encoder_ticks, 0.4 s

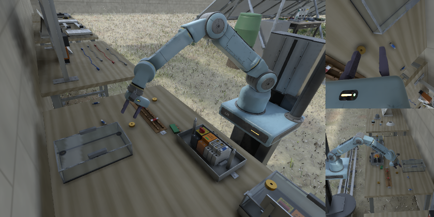R joints 24 48 13 80 7 25 73, 752 -156 93, 57 8 -82, 79 -33 52, 47. Torso joints 508. Base. Camera 954 437 524, -46 -69 -56, -85 53 5
2316,2595,2191,2954,2130,2331,2873,47,508,0,0,2048

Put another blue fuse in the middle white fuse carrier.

2366,2710,2201,2785,2245,2397,3058,47,508,0,0,2048
